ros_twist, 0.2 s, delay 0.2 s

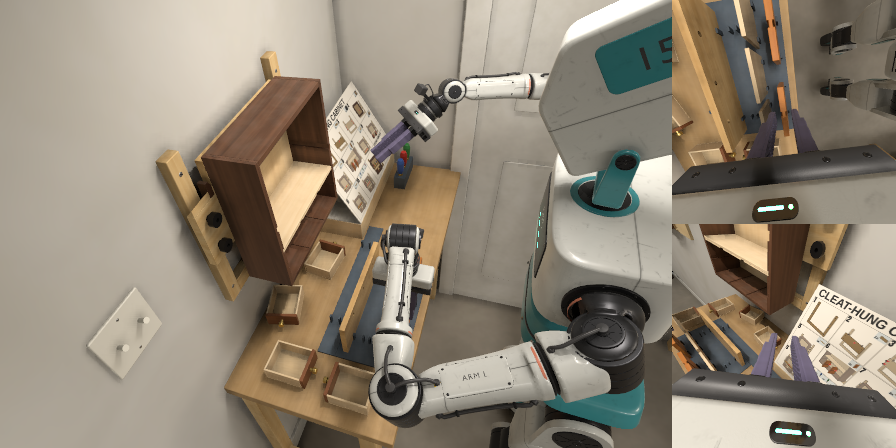R 567 -305 306, 65 54 -53, 64 -77 0, 26. L 393 73 136, 0 1 -100, -100 -4 0, 28. Base. Camera 239 642 1040, 33 -63 -70, -93 -36 -11

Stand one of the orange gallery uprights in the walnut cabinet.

right_twist: {linear: {x: 0.000, y: 0.000, z: 0.000}, angular: {x: 0.00, y: 0.00, z: 0.00}}
right_gripper: {position: 0.026}
left_twist: {linear: {x: 0.001, y: 0.000, z: -0.079}, angular: {x: 0.00, y: 0.00, z: 0.00}}
left_gripper: {position: 0.028}
cmd_vel: {linear: {x: 0.000, y: 0.000}, angular: {z: 0.00}}
